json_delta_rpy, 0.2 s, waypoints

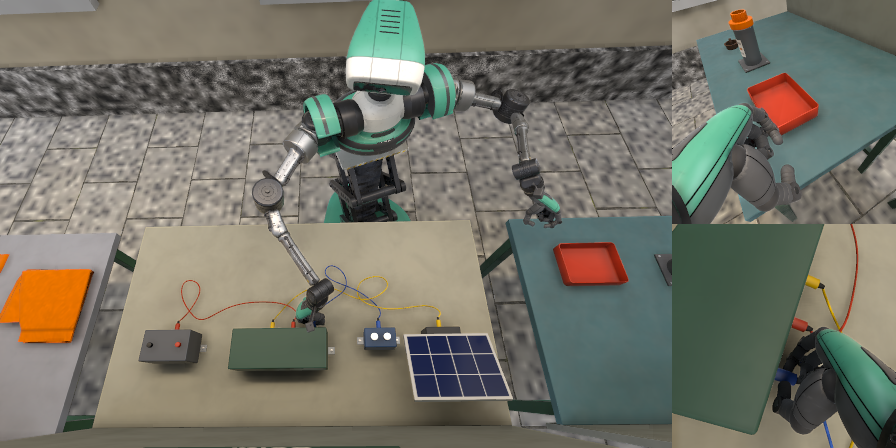R 591 -430 27, 39 24 -89, -40 -82 -40, 1, tips 16 36 105, 18 60 107, 7 45 63, -10 43 56, -22 42 51. L 567 372 162, 41 -23 -88, -50 -87 -1, 16, tips 17 -25 106, 17 -69 108, 6 -44 74, -10 -41 66, -22 -39 60. Base. Camera 819 -400 1211, -43 12 -90, 33 94 -3

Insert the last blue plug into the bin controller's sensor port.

{"right": {"position": {"x": 3.5, "y": -1.2, "z": 0.1}, "rotation": {"roll": 0.1, "pitch": 0.3, "yaw": 0.0}, "grip": 0.00, "thumb": {"thumb_x": 3.2, "thumb_y": 13.5, "thumb_z": -7.6}, "index": {"index_x": 2.9, "index_y": -13.8, "index_z": -7.8}, "middle": {"middle_x": 0.0, "middle_y": -0.3, "middle_z": 0.6}, "ring": {"ring_x": -0.1, "ring_y": -0.1, "ring_z": 0.0}, "little": {"little_x": 0.7, "little_y": -0.8, "little_z": 0.8}}, "left": {"position": {"x": 1.1, "y": -0.2, "z": -0.6}, "rotation": {"roll": 0.0, "pitch": 0.1, "yaw": 0.0}, "thumb": {"thumb_x": 0.0, "thumb_y": 0.1, "thumb_z": 0.0}, "index": {"index_x": -0.1, "index_y": -0.8, "index_z": -0.2}, "middle": {"middle_x": 0.0, "middle_y": 0.0, "middle_z": -0.1}, "ring": {"ring_x": 0.0, "ring_y": -0.1, "ring_z": -0.5}, "little": {"little_x": 0.3, "little_y": 0.1, "little_z": 0.0}}}
